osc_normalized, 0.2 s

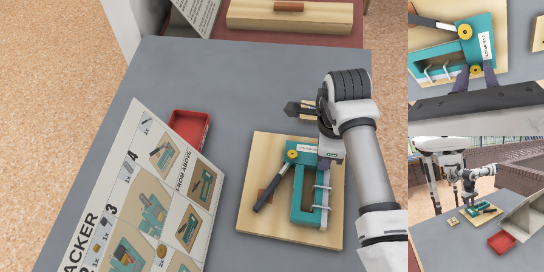R 599 -25 55, 1 0 -100, 10 -99 0, 29. Base. Camera 639 393 741, 28 -49 -83, -94 -33 -13

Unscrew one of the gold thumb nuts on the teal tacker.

[0.000, 0.000, 0.000, 0.000, -0.002, -0.638, 0.47, 0.000, 0.000, 0.000]
